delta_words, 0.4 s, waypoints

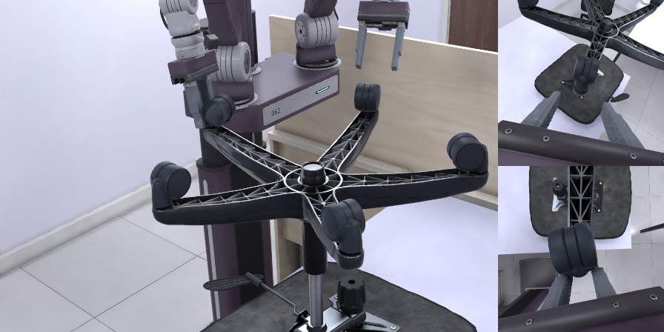R -132 592 1458, 14 98 -15, -54 -5 -84, 31. L 259 520 1563, -22 77 -60, -94 0 34, 70. Camera 1123, -3 44 90, 100 6 0

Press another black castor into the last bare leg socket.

R left 2 down 5 near 2 tipaway 0 close 31 L left 1 down 1 near 4 tipaway 0
